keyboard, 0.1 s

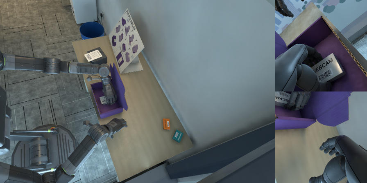R 15 972 299, 22 97 -10, 52 -3 85, 74, tips 15 2 125, 21 91 126, 4 91 125, -13 92 121, -27 93 108. L -59 1061 543, 0 100 0, -38 0 92, 52, tips 15 -11 124, 21 -78 125, 4 -78 126, -12 -78 122, -27 -75 109. Base. Camera 1862, 12 86 50, 99 -14 0

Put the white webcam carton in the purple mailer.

R> d5 f1 s14 i1 e6 x1 L> r10 z2 little 0 -1 0
